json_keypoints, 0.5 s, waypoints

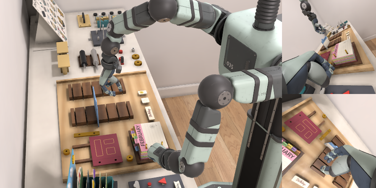R 440 -313 180, -52 18 -84, 76 -35 -55, 18, tips 13 24 105, 20 54 106, 6 55 105, -8 34 55. L 423 13 101, -21 -32 -92, -30 92 -25, 0, tips 18 -37 68, 14 -41 105, 5 -36 63, -8 -34 56. Base. Camera 905 812 1087, -36 -71 -60, -89 45 1
{"right": {"points": [502.5, -334.3, 280.7, 425.7, -306.1, 190.8, 454.8, -319.3, 169.9], "thumb": [12.6, 23.8, 105.0], "index": [19.5, 54.3, 106.0], "middle": [5.5, 54.9, 105.3], "ring": [-8.3, 33.7, 55.3]}, "left": {"points": [449.0, 51.2, 211.9, 420.2, 22.2, 98.6, 426.2, 3.8, 103.6], "thumb": [17.9, -37.1, 67.8], "index": [14.3, -40.6, 104.7], "middle": [5.3, -36.3, 62.8], "ring": [-8.2, -33.9, 56.1]}, "base": [0.0, 0.0, 0.000]}

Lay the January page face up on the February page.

{"right": {"points": [485.5, -435.6, 298.3, 463.2, -419.3, 179.9, 500.2, -429.9, 177.8], "thumb": [12.7, 23.7, 105.0], "index": [19.5, 54.3, 105.9], "middle": [5.5, 54.9, 105.4]}, "left": {"points": [448.8, 50.5, 211.7, 420.1, 21.7, 98.4, 426.1, 3.2, 103.3], "thumb": [18.6, -37.0, 68.2], "index": [13.7, -40.3, 104.7], "middle": [5.4, -36.1, 63.2], "ring": [-8.0, -34.1, 55.6]}, "base": [0.0, 0.1, 0.000]}
